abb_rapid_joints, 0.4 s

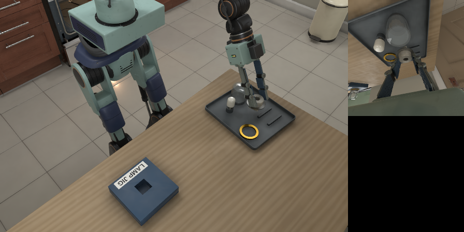R joints -41 36 -26 122 22 -3 9, 561 114 78, 53 -7 -85, 13 99 0, 38. Torso joints 418. Base. Camera 842 -527 729, -47 46 -75, 71 71 -1
MoveAbsJ [-41.3,35.8,-25.7,121.8,21.7,-3.5,9.3], vmax, fine, tool0;
g_MoveTo 38.5;
Set_torso [418.0];
Set_base [0.0,0.0,0.0];

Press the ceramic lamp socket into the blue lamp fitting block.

MoveAbsJ [-36.5,28.5,-26.9,124.8,18.4,-0.5,5.7], vmax, fine, tool0;
g_MoveTo 29.1;
Set_base [-0.1,0.1,0.0];
